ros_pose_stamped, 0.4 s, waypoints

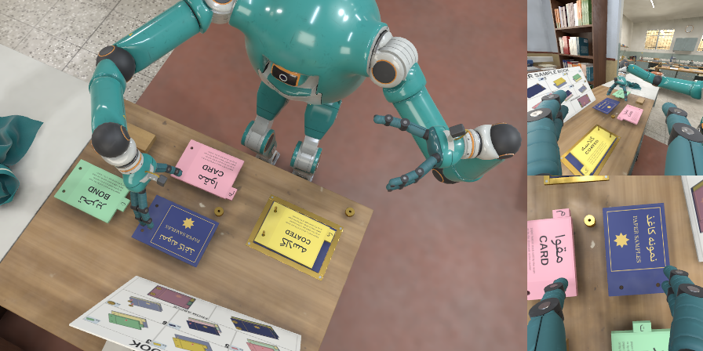R 607 -146 85, 1 34 -94, 100 -3 0, 126, tips 0 -75 146, 12 74 147, -12 74 147. L 393 295 316, 48 -87 -7, -88 -48 1, 126, tips 0 75 145, 12 -74 147, -12 -74 147. Base. Camera 904 202 1127, -40 -13 -91, -40 91 5
right_pose: {position: {x: 0.6067, y: -0.1458, z: 0.0849}, orientation: {x: -0.708, y: -0.685, z: -0.123, w: 0.121}}
right_gripper: {position: 0.1261}
right_thumb: {thumb_x: 0.0000, thumb_y: -0.0753, thumb_z: 0.1458}
right_index: {index_x: 0.0115, index_y: 0.0739, index_z: 0.1467}
right_middle: {middle_x: -0.0115, middle_y: 0.0737, middle_z: 0.1466}
left_pose: {position: {x: 0.3928, y: 0.2950, z: 0.3158}, orientation: {x: 0.631, y: -0.369, z: 0.586, w: 0.350}}
left_gripper: {position: 0.1261}
left_thumb: {thumb_x: 0.0000, thumb_y: 0.0751, thumb_z: 0.1454}
left_index: {index_x: 0.0115, index_y: -0.0741, index_z: 0.1465}
left_middle: {middle_x: -0.0115, middle_y: -0.0741, middle_z: 0.1465}
base: {forward: 0.0000, left: 0.0000, turn_left: 0.000}

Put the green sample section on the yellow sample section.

right_pose: {position: {x: 0.6427, y: -0.3067, z: 0.0852}, orientation: {x: -0.708, y: -0.682, z: -0.136, w: 0.127}}
right_thumb: {thumb_x: 0.0000, thumb_y: -0.0745, thumb_z: 0.1458}
right_index: {index_x: 0.0115, index_y: 0.0733, index_z: 0.1466}
right_middle: {middle_x: -0.0115, middle_y: 0.0730, middle_z: 0.1470}
left_pose: {position: {x: 0.3929, y: 0.2949, z: 0.3158}, orientation: {x: 0.632, y: -0.369, z: 0.585, w: 0.350}}
